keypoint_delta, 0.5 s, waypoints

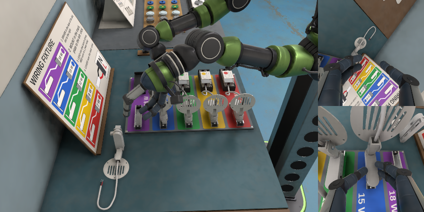R -7 699 747, -10 79 -60, -99 -16 -5, 17, tips 0 -15 143, 12 17 146, -12 20 146. L -73 514 522, -53 84 -13, -69 -52 -50, 40, tips 0 29 145, 12 -28 146, -12 -28 146. Base. Camera 764, -2 69 73, 100 3 0

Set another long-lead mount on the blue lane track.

R500522500484499500514504502t500526487i500479491m500476489 L501499501503503501497498496t500500500i500500500m500500500 B500500500
